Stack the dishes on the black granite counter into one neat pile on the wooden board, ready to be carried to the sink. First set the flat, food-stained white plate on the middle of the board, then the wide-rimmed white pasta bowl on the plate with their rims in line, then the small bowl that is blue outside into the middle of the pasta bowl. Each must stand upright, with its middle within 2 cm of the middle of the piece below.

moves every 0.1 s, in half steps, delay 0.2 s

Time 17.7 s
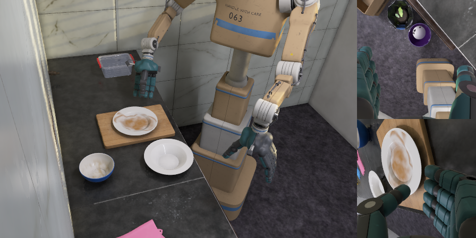C540 R477770623494572431499569572026t500474680i543525684m514525684r486525684l457525684e514693739 L594751487500600501409500542157t500597680i543407683m514407683r486407683l457407683e635686559

R557478415493492503500
R555490414
R552500415498500496500
R553508413500504493500
R552514415503504492500
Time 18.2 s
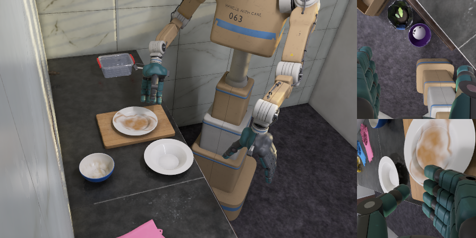C540 R490764600496569428487571569026t500473680i543525684m514525684r486525684l457525684e525709725 L594751487500600500409500542157t500597680i543407683m514407683r486407683l457407683e635686559

R552520415507502493500
R548530417513498491500
R545536418514496492500
R538540425516496494500
R532540435519494496500
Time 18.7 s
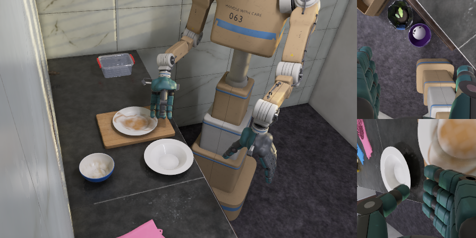C540 R505771574500574432493568573026t500473680i543525684m514525684r486525684l457525684e542724691 L594751487500600500409500542157t500597680i543407683m514407683r486407683l457407683e635687559

R523532453517494496500
R511514479
R503502499503500499500
hold
hold
